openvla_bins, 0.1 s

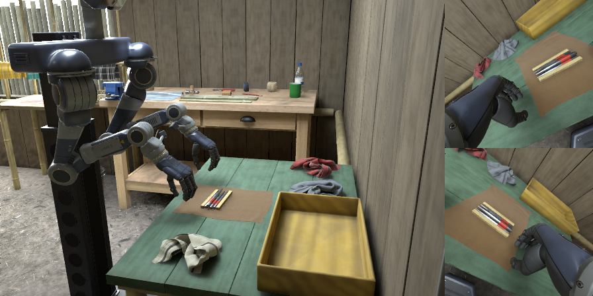R -131 149 1243, 4 93 37, 96 6 -26, 27, tips 15 27 124, 21 67 125, 4 70 125, -12 70 122, -28 72 110. L -67 72 1459, 1 97 24, -97 -6 25, 30, tips 15 -24 124, 21 -69 125, 4 -71 125, -12 -70 121, -28 -72 109. Base. Camera 580, -2 -95 -30

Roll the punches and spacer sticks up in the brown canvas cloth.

128 128 128 128 128 128 80 128 128 128 128 128 128 128 128 128 128 128 128 128 128 128 128 128 128 128 128 128 82 128 128 128 128 127 128 128 128 128 128 128 128 128 128 128 128 128 128
